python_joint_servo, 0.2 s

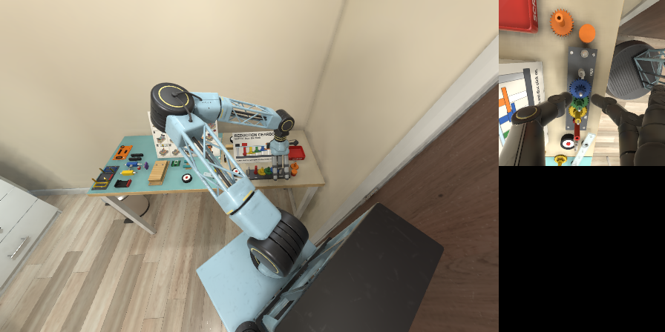R joints -12 62 -81 127 -112 -67 -74, 391 -365 909, -5 2 -100, -83 56 5, 32, tips 0 -29 175, 30 120 161, 0 27 178, -30 117 164. Torso joints 488. Base. Camera 0 155 1635, 50 -41 -77, -63 -78 0
arm.servo_j([-0.205, 1.081, -1.405, 2.212, -1.949, -1.163, -1.285])
arm.gripper.move(0.032)
arm.move_thumb(0.000, -0.029, 0.175)
arm.move_index(0.030, 0.120, 0.161)
arm.move_middle(0.000, 0.027, 0.178)
arm.move_ring(-0.030, 0.117, 0.164)
torso.move(0.488)
base.move(0.000, 0.000, 0.000)

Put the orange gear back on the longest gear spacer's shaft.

arm.servo_j([-0.173, 1.049, -1.424, 2.180, -2.001, -1.168, -1.374])
arm.gripper.move(0.031)
arm.move_index(0.030, 0.124, 0.157)
arm.move_middle(0.000, 0.026, 0.178)
arm.move_ring(-0.030, 0.122, 0.160)
